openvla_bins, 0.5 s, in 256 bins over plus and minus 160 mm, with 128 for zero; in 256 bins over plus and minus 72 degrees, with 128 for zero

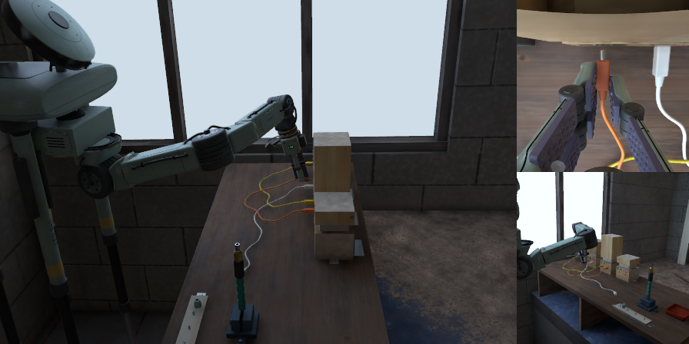R 142 10 1685, 30 88 37, -9 41 -91, 11. Base. Camera 768, -5 -91 -41

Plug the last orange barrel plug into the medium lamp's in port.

142 128 127 128 128 126 1 128 128 128
